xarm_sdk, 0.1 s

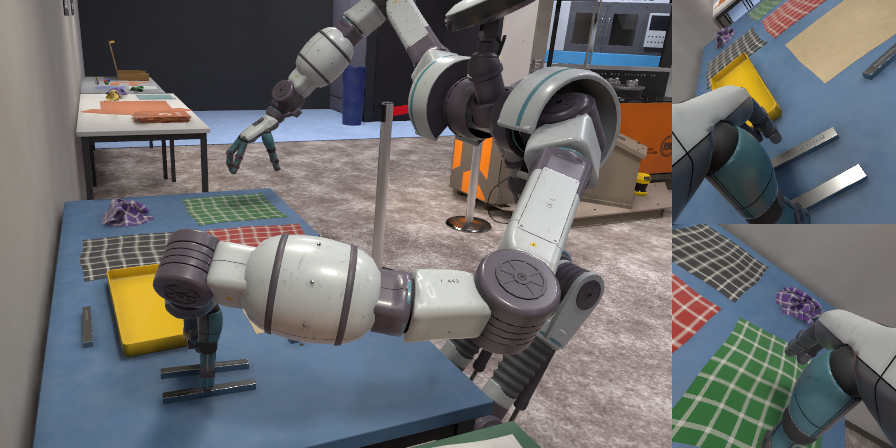R 464 -690 989, 0 0 -100, 100 0 0, 119, tips 21 -14 152, 30 130 154, 6 130 155. L 790 231 894, 0 -1 -100, 7 100 -1, 61, tips 22 -2 153, 21 -114 155, 9 -54 93. Base. Camera 916 1081 1433, -37 -87 -33, -93 37 4
right.set_servo_cartesian([464.1, -690.5, 989.4, -180.0, -0.1, 89.9])
right.set_gripper_position(850)
right.move_thumb(21.3, -13.6, 151.9)
right.move_index(29.9, 129.6, 153.6)
right.move_middle(5.7, 130.3, 154.5)
left.set_servo_cartesian([790.2, 231.0, 894.0, -179.6, -0.1, 176.2])
left.set_gripper_position(437)
left.move_thumb(21.5, -2.4, 153.0)
left.move_index(21.2, -113.5, 154.7)
left.move_middle(8.5, -54.4, 92.8)
base.move(0.0, 0.0, 0.0)

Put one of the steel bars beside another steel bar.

right.move_thumb(21.2, -13.5, 151.9)
right.move_index(30.0, 129.5, 153.6)
left.set_servo_cartesian([789.6, 233.2, 892.0, -179.6, -0.1, 176.2])
left.set_gripper_position(436)
left.move_thumb(21.6, -2.3, 153.1)
left.move_index(21.1, -113.7, 154.4)
left.move_middle(8.5, -54.4, 93.0)
